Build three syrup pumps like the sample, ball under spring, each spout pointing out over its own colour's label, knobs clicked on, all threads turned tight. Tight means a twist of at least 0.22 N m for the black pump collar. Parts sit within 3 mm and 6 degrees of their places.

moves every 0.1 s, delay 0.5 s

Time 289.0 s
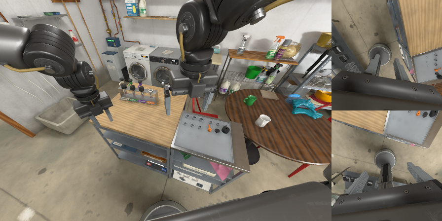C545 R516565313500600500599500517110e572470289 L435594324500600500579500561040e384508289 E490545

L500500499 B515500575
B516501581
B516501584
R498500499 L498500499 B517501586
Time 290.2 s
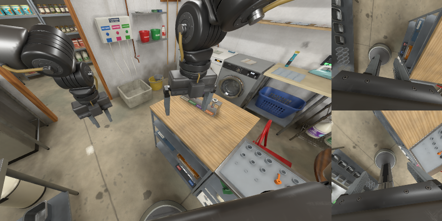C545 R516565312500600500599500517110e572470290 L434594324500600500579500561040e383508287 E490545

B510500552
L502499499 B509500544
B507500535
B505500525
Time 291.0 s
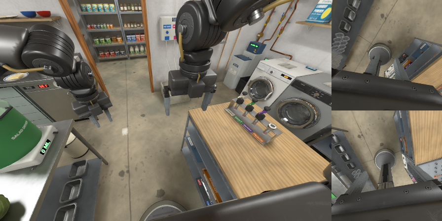C545 R516565313500600500599500517110e573470289 L435594324500600500579500561040e385508289 E490545

B514500499
B520500501
B526500502
B532500503
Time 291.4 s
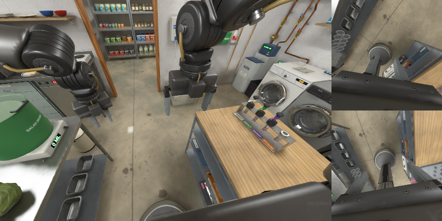C545 R516565313500600500599500517110e575470288 L435594324500600500579500561040e387508291 E490545

B537500503
B542500502
B546500502
B551500502
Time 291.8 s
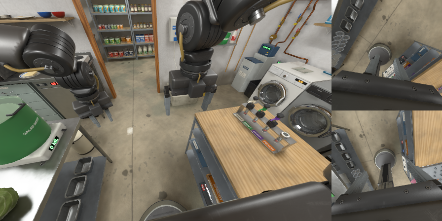C545 R516565313500600500599500517110e574470290 L435594324500600500579500561040e386508292 E490545

B555501502
B559501501
R499500501 B562500500
B565500499
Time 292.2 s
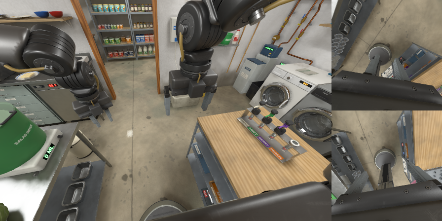C545 R516565313500600500599500517110e574470291 L435594324500600500579500561040e386508293 E490545

B568500501
B571501501
B572500500
B573500499
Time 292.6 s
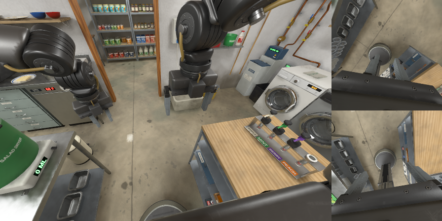C545 R516565313500600500599500517110e574470291 L435594324500600500579500561040e386508294 E490545

B573500499
B575500500
B574500500
B573500500
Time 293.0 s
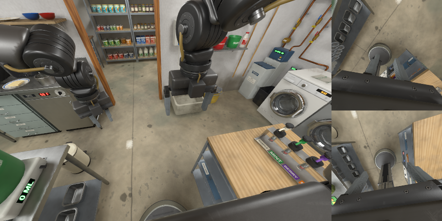C545 R516565313500600500599500517110e573470292 L435594324500600500579500561040e385508295 E490545

B573500500
B571500500
B568500500
B566500500
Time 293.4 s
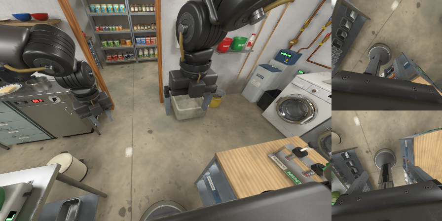C545 R516565312500600500599500517110e574470291 L435594324500600500579500561040e386508294 E490545

B563500500
B560500500
B556500500
B552500500
